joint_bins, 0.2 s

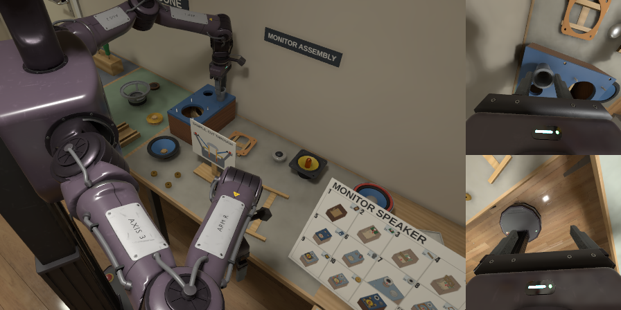R joints 109 84 -128 134 -74 -12 138, 301 -312 192, 0 0 -100, 0 -100 0, 110. L joints 93 33 -126 46 -65 25 -122, 613 392 177, 0 0 -100, -77 -64 0, 45. Torso joints 870. Base. Camera 111 -673 979, 33 62 -71, 89 -45 2

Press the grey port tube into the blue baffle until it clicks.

128 128 128 128 128 128 128 255 128 128 128 128 128 128 128 81 128 128 128 128
